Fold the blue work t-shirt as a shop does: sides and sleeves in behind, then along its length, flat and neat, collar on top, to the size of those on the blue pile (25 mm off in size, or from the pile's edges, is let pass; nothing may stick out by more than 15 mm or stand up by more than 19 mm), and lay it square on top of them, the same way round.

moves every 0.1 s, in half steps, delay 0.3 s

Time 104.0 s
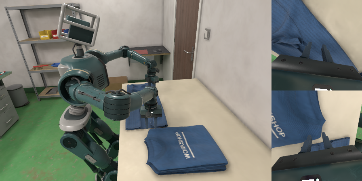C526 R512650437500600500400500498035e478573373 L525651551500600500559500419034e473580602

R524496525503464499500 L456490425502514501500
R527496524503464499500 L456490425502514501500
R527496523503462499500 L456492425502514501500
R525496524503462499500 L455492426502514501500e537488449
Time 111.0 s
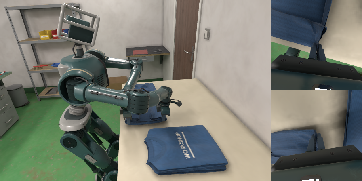C526 R533659468499598518503518402007e496583397 L480659465499598518504518402005e497586526

R500434526491500501500 L499436528494500499500
R500434530491500501500e510460537 L497436532492500499500
R501438533491500501500e509458541 L499438532491500501500
R500442535492500499500 L500442535493500501500
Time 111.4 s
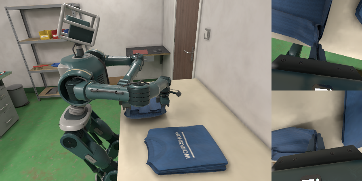C526 R533646472500599513503513401007e498576400 L480646469499599512504512401005e499580533

R500446535492500499500 L498446536494500499500
R498448536494500499500 L498452536494500499500
R498454536494500499500 L498456534496500500500
R499462532494500499500 L499462532496500500500
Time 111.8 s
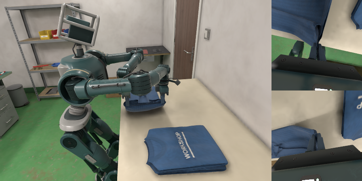C526 R533633479500600507503507400007e499568408 L480633476500600506504506400005e499573544

R502470527496500500500 L499470528496500500500
R501474522496500500500 L499478523
R501486513 L501486513497500501500
hold
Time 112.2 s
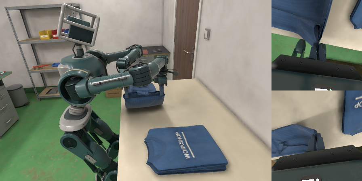C526 R533622486500600501503501400007e500562418 L480623483500600501504501400005e498569556

hold
hold
R500500500
hold
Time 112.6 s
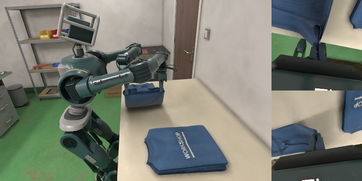C526 R533620489500600500503500400007e501561421 L480620486500600500504500400005e497568558

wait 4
B500502500
B500504500
B500507500
B500511500
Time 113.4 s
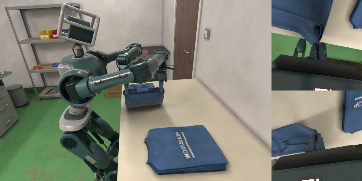C526 R533620489500600500504500400007e501561421 L480620486500600500504500400005e497568558

B500514500
B500518500
B500520500
B500523500
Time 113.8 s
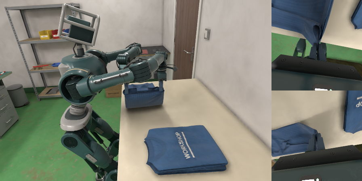C526 R533620492500600500503500400007e500561423 L480620489500600500504500400005e497568561

B500526500
B500529500
B500531500
B500533500
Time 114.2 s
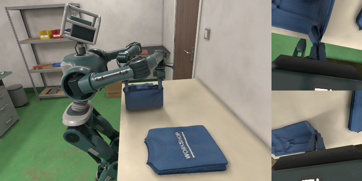C526 R532620501500600500503500400007e500561432 L479620498500600500504500400005e497568569

B500535500
B500537500
B500539500
B500540500
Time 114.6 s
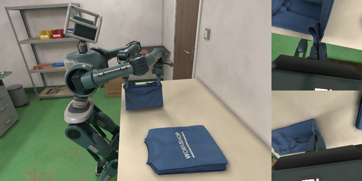C526 R532620514500600500503500400007e500561444 L479620511500600500504500400005e497568582

B500540500
B500540500
B500541500
B500541500
